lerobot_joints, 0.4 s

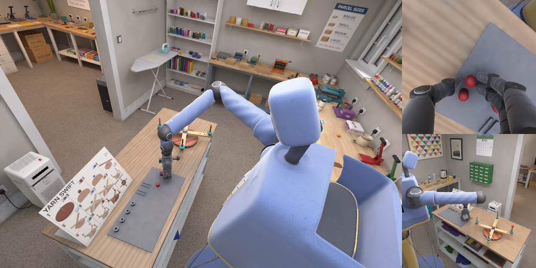R joints 89 28 -115 110 -67 -9 31, 648 -83 33, -1 0 -100, -76 65 1, 31, tips 0 -28 177, 15 26 178, -15 26 178. Torso joints 842. Base. Camera 89 475 1093, 40 -65 -65, -78 -61 13
{"j1.pos": 89.5, "j2.pos": 27.6, "j3.pos": -114.7, "j4.pos": 109.8, "j5.pos": -66.8, "j6.pos": -8.5, "j7.pos": 30.8, "grip.pos": 20, "thumb_x.pos": 0.0, "thumb_y.pos": -27.6, "thumb_z.pos": 176.5, "index_x.pos": 15.2, "index_y.pos": 25.6, "index_z.pos": 177.7, "middle_x.pos": -15.2, "middle_y.pos": 25.9, "middle_z.pos": 178.1, "t1.pos": 841.9, "forward.pos": 0.0, "left.pos": 0.0, "turn_left.pos": 0.0}

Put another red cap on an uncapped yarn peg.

{"j1.pos": 89.2, "j2.pos": 27.5, "j3.pos": -114.8, "j4.pos": 109.6, "j5.pos": -66.6, "j6.pos": -8.9, "j7.pos": 30.6, "grip.pos": 13, "thumb_x.pos": 0.0, "thumb_y.pos": -19.5, "thumb_z.pos": 176.4, "index_x.pos": 15.2, "index_y.pos": 18.6, "index_z.pos": 177.7, "middle_x.pos": -15.2, "middle_y.pos": 18.0, "middle_z.pos": 178.1, "t1.pos": 841.9, "forward.pos": 0.0, "left.pos": 0.0, "turn_left.pos": 0.0}
